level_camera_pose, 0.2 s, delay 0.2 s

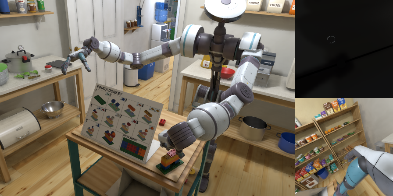R -412 482 1278, 27 59 -76, -94 0 -33, 119, tips 21 -14 152, 30 130 154, 6 130 155. L 155 674 790, 28 93 22, 64 -1 -77, 27, tips 24 -25 133, 25 -91 135, 8 -54 93. Base. Camera 1628, 3 45 89, 100 -6 0
R397620570527559424406500467119t500500500i500500500m500500500 L539668448528593522564499423027t500500500i500500500m500500500 B500500500

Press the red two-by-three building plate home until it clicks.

R397621570 L542669444528593522564499423028i500501500
